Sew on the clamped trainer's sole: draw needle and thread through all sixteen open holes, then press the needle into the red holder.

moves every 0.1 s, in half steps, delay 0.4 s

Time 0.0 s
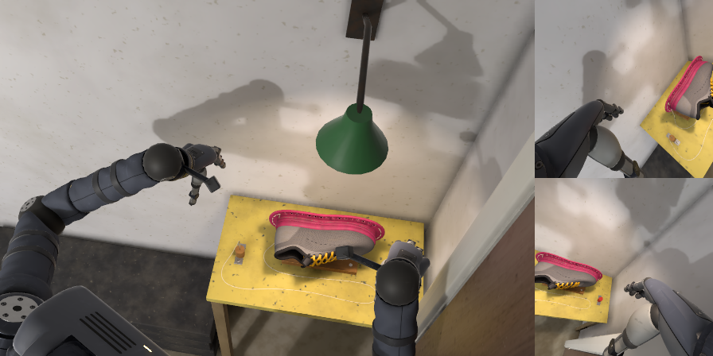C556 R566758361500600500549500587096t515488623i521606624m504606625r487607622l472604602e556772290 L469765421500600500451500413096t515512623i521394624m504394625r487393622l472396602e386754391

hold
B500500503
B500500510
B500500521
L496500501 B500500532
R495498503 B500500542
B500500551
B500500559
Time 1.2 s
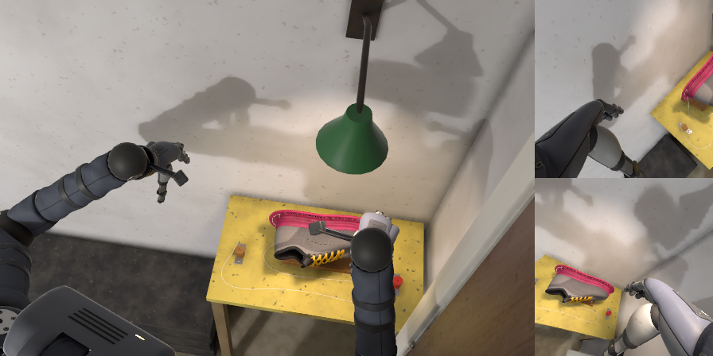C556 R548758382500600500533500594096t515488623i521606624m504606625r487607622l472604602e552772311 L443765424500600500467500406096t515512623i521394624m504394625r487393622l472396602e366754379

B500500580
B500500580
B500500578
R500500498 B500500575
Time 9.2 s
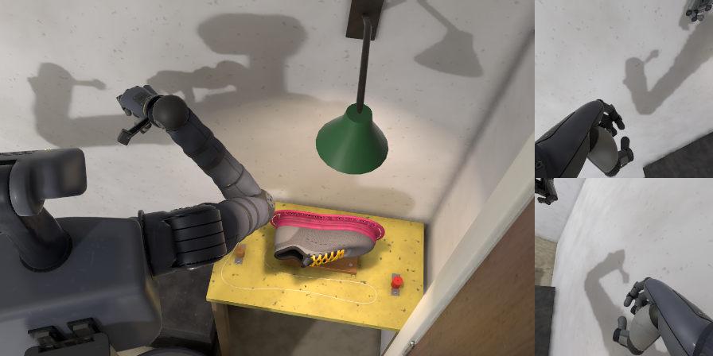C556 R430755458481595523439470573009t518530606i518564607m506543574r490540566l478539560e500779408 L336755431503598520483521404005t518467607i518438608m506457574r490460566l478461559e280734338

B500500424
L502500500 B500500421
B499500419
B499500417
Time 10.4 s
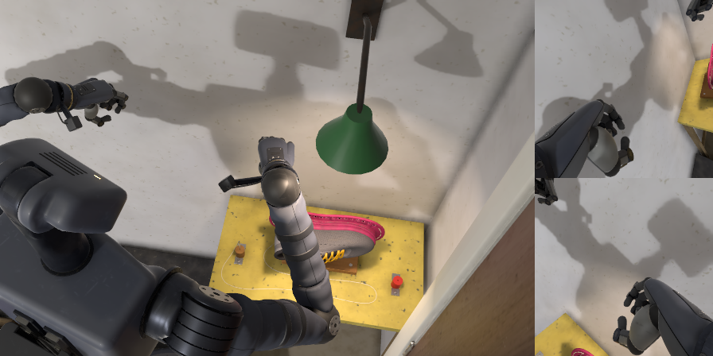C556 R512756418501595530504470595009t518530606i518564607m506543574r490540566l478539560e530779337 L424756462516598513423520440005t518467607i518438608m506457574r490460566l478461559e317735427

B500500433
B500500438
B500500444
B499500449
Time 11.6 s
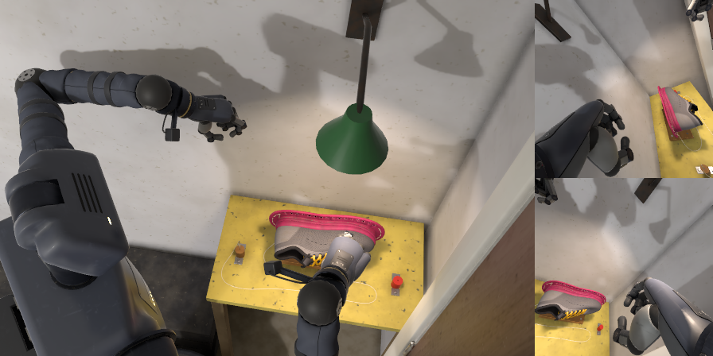C556 R541756366515595526547470583009t518530606i518564607m506543574r490540566l478539560e519779282 L483755445520598504404521482005t518467607i518438608m506457574r490460566l478461559e376734464

R498500499
hold
hold
hold
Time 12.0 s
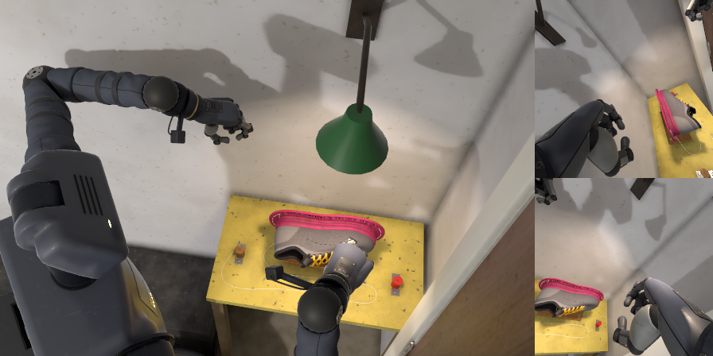C556 R541755364516595526548470582009t518530606i518564607m506543574r490540566l478539560e518779281 L484755444520598504404521484005t518467607i518438608m506457574r490460566l478461559e377734465

R500504500 L500504500
R500516500e500516500 L500516500e500516500
R500530500e502532501 L500530500e500532500
R500540500e500542500 L500540500e500542500
R500548500e495544496 L500550500e496540498
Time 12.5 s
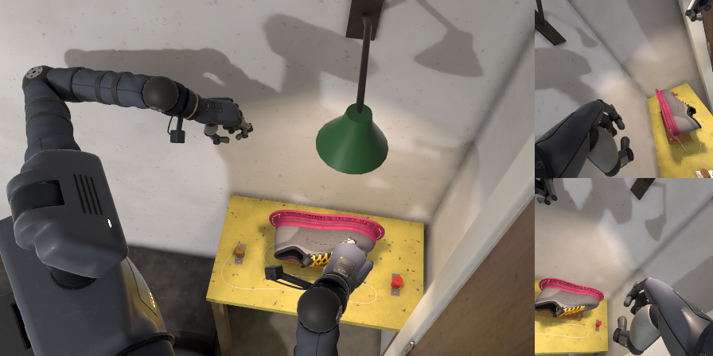C556 R541755364515595526548470582009t518530606i518564607m506543574r490540566l478539560e518779281 L484756444520598504404521484005t518467607i518438608m506457574r490460566l478461559e377734465

R500550500e495546496 L500550500e496540498
R500546500e497544497 L498544499e498542499
R500542500e498542499 L498542499e500542500
R498538499e502540501 L500538500e502540501
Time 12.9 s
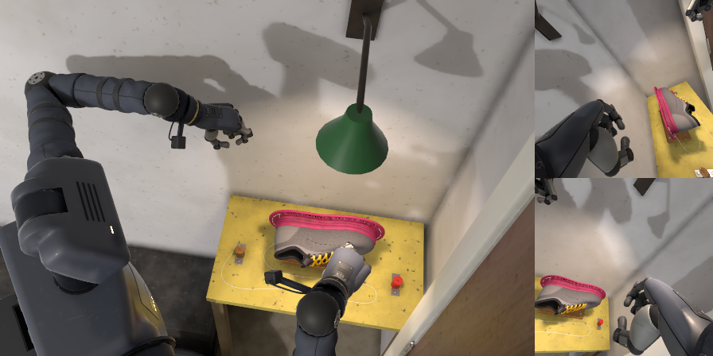C556 R541763364515595526548470582009t518530606i518564607m506543574r490540566l478539560e517787281 L484763444520598504404521483005t518467607i518438608m506457574r490460566l478461559e377742465

R500540500e500542500 L502540501e502542501
R500542500e500540500 L500542500e500540500
R500540500e500540500 L500540500e500540500
R498536499e502538501 L498536499e502540501
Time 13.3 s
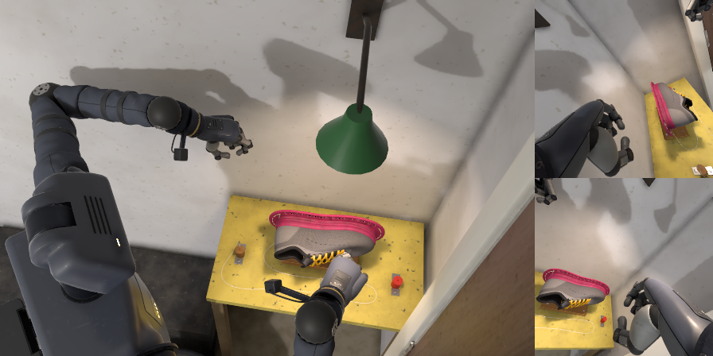C556 R541773364516595526548470582009t518530606i518564607m506543574r490540566l478539560e517796280 L484773444520598503404521484005t518467607i518438608m506457574r490460566l478461559e377751465

R500536500e502538501 L500536500e502540501
R500540500e500540500 L501540498e500540500
R500540500e500540500 L500540500e500540500
R500534500e505538504 L500534500e502540501
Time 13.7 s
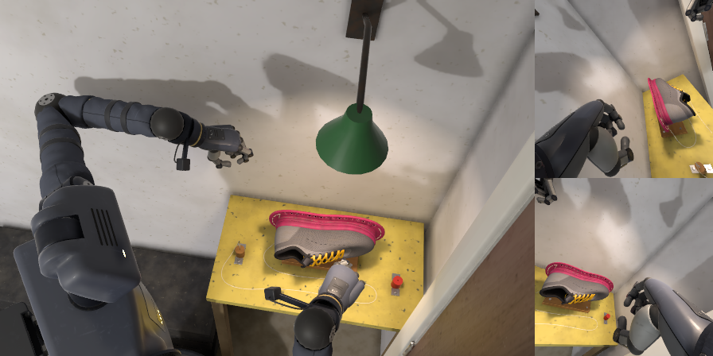C556 R541782364515595526548470582009t518530606i518564607m506543574r490540566l478539560e517805280 L484782444520598504404521484005t518467607i518438608m506457574r490460566l478461559e377760465

R500522500e510530508 L500522500e504536502
hold
hold
hold
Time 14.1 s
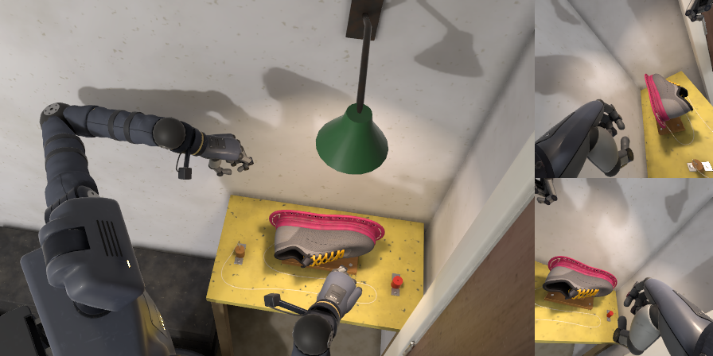C556 R541790364515595526548470582009t518530606i518564607m506543574r490540566l478539560e517814281 L484790444520598504404521484005t518467607i518438608m506457574r490460566l478461559e377768465

hold
hold
L500502500 E502498
E517486
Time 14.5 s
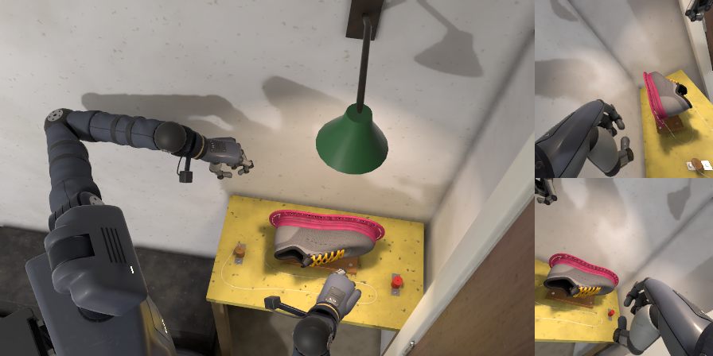C556 R541792364515595526548470582009t518530606i518564607m506543574r490540566l478539560e518815281 L484792444520598504404521484005t518467607i518438608m506457574r490460566l478461559e377771465

E539467
E556452
E554454
hold
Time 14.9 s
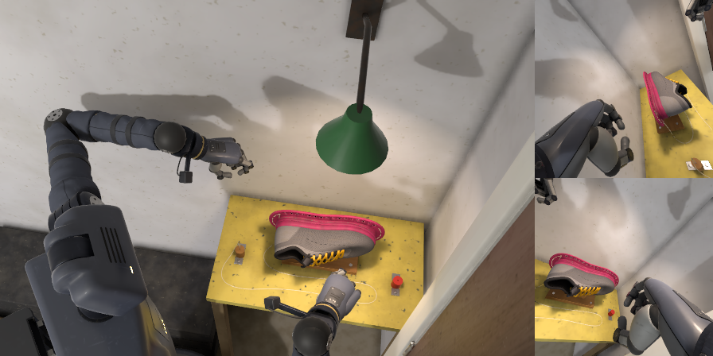C556 R541792364515595526548470582009t518530606i518564607m506543574r490540566l478539560e518815281 L484792444520598504404521484005t518467607i518438608m506457574r490460566l478461559e377771465

hold
hold
hold
hold
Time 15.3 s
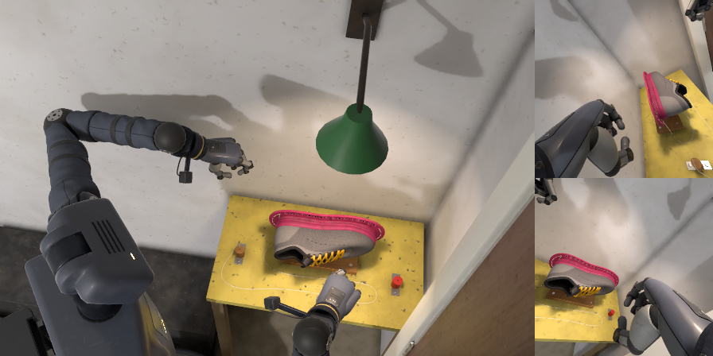C556 R541792364515595526548470582009t518530606i518564607m506543574r490540566l478539560e518815281 L484792444520598504404521484005t518467607i518438608m506457574r490460566l478461559e377771465

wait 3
L508504499498504499500
L527514498496512495500
L547524498494522488500e524554495
L564534498493528482500e533572490
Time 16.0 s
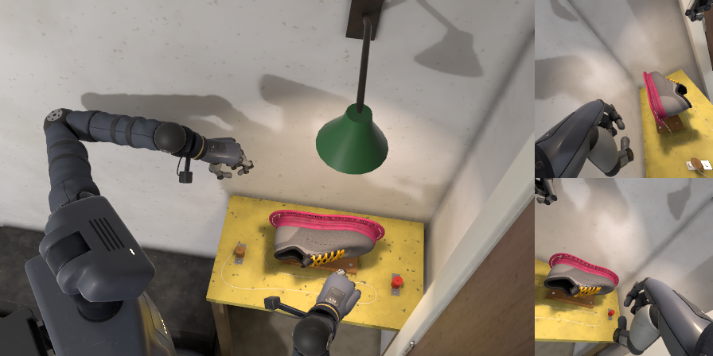C556 R541792364515595526548470582009t518530606i518564607m506543574r490540566l478539560e518815281 L484792444520598504404521484005t518467607i518438608m506457574r490460566l478461559e377771465

L575544497492528477500e540584483
L579552495493526472500e545590474
L578558493494524471500e544590465
L572558494497518470500e542582461
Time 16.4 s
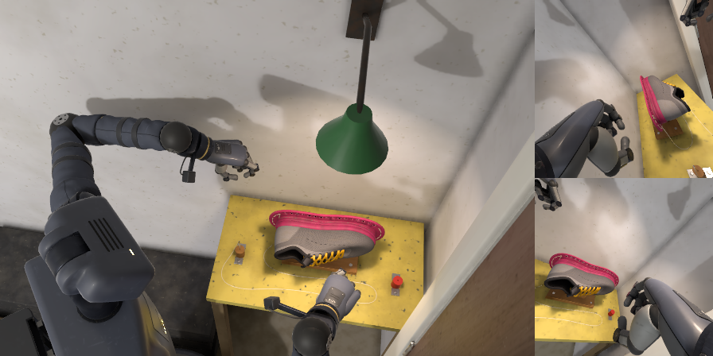C556 R541792364515595526548470582009t518530606i518564607m506543574r490540566l478539560e518815281 L492796443526596498404526494005t518467607i518438608m506457574r490460566l478461559e383781464

L560554493499510474500e533568462
L545542494500504483500e526550469
L525526496501502488500
L508512499
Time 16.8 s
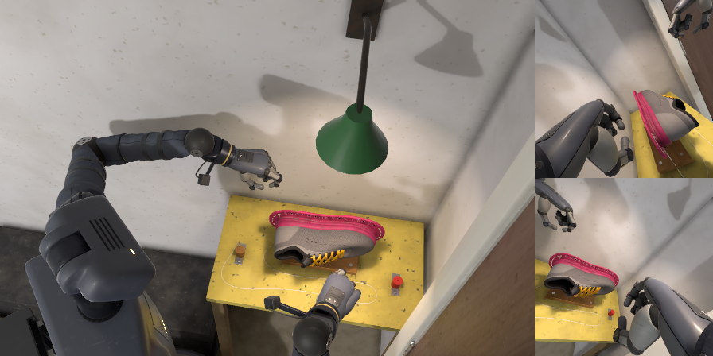C556 R541792364516595526548470582009t518530606i518564607m506543574r490540566l478539560e518815281 L511809442545588486412547512005t518467607i518438608m506457574r490460566l478461559e392800457

R498500499
hold
L500498500
hold
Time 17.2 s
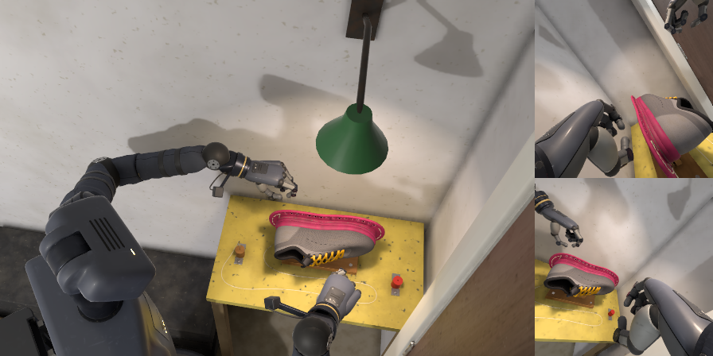C556 R541792364515595526548470582009t518530606i518564607m506543574r490540566l478539560e518815281 L518815441553584485418555514005t518467607i518438608m506457574r490460566l478461559e396807453

R499500502
R497498508500498497500
R492496517499496494500
R490494527500496493500e510492513 L500500500
R486492535500494490500e514490515
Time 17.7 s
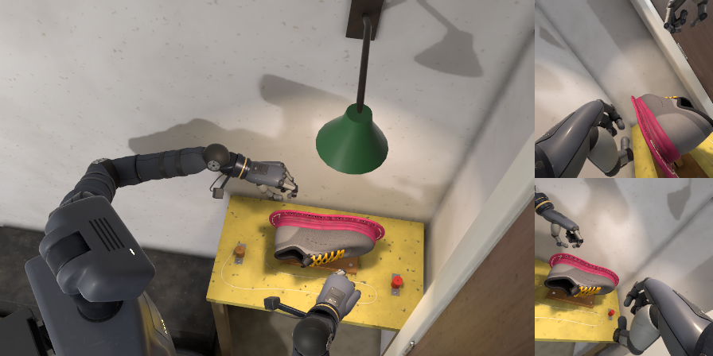C556 R541792364515595526548470582009t518530606i518564607m506543574r490540566l478539560e518815281 L518815441553583485418555514005t518467607i518438608m506457574r490460566l478461559e396807453

R482490541501492486500e516488522
R474488548500490483500e517486528
R469486554500490480500e520480533
R463486560501488476500e521476536
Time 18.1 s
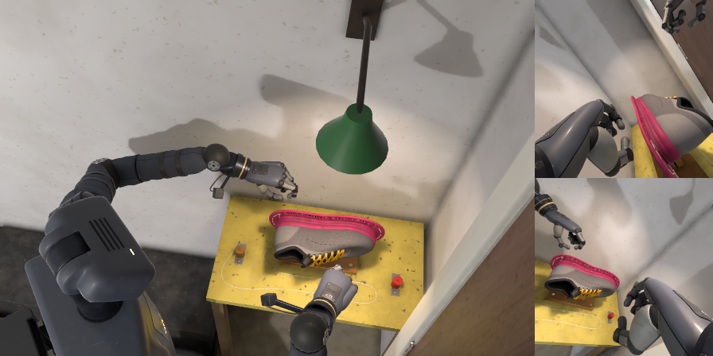C556 R540791368519595526545468583009t518530606i518564607m506543574r490540566l478539560e520814284 L518815441553583485418555514005t518467607i518438608m506457574r490460566l478461559e396807453

R455486564500486473500e522474537
R449486564500484470500e524468541
R443486562501482468500e524466541
R437488560501480466500e524464541
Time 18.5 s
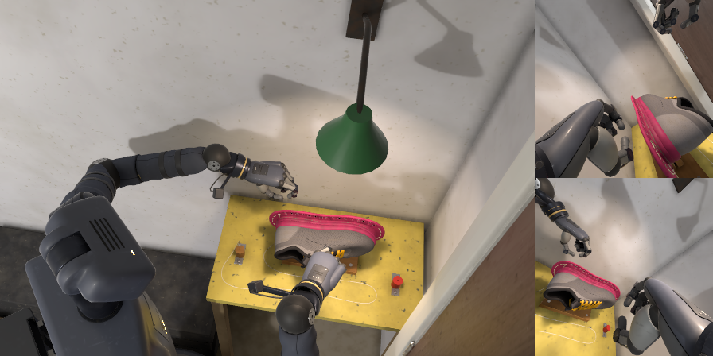C556 R534788380530591528534462586009t518530606i518564607m506543574r490540566l478539560e524810291 L518815441553583485418555514005t518467607i518438608m506457574r490460566l478461559e396807453

R434492558502478464500e522460541
R430496553502476461500e521456538
R427502547503476460500e521452538
R426508539503474460500e517450538
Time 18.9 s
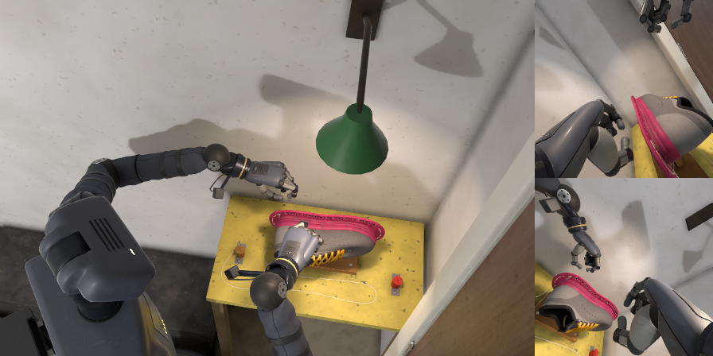C556 R523785394547582533513457589009t518530606i518564607m506543574r490540566l478539560e530802301 L518815441553583485418555514005t518467607i518438608m506457574r490460566l478461559e396807453

R428514533501474458500e515450536
R431520525500474460500e514448535
R434526518500472460500e512448531
R442530511499472462500e508448529
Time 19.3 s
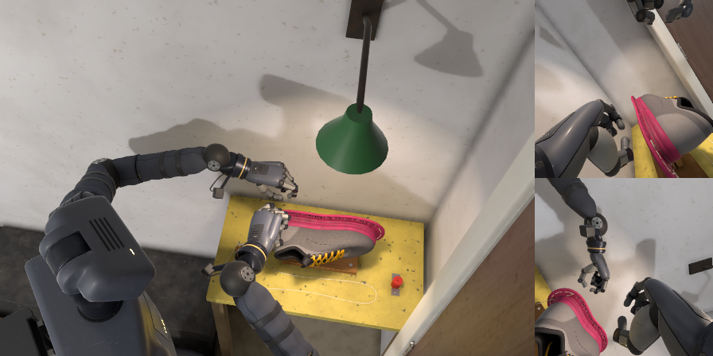C556 R508784405563565543484456588009t518530606i518564607m506543574r490540566l478539560e534792310 L518815441553583485418555514005t518467607i518438608m506457574r490460566l478461559e396807453

R449534504498474463500e508448526
R456536499496476465500e508452523
R462538494497476468500e504452521
R472536491497478470500e504452518
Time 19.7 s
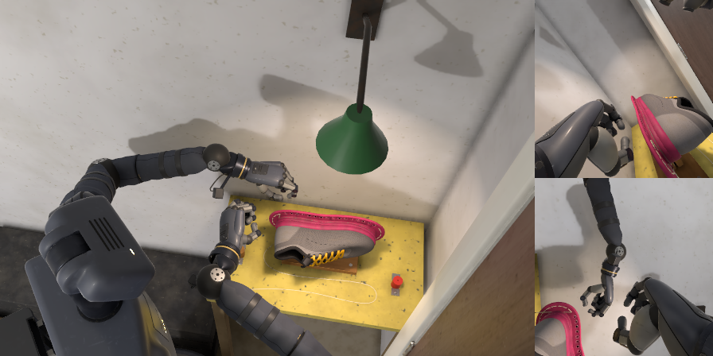C556 R492789411570541559451467581009t518530606i518564607m506543574r490540566l478539560e536781317 L518815441553583485418555514005t518467607i518438608m506457574r490460566l478461559e396807453

R478534489495480474500e502460514
R484532488495484476500e500468513
R488528489496486482500e501472508
R492522491496488485500e498476509
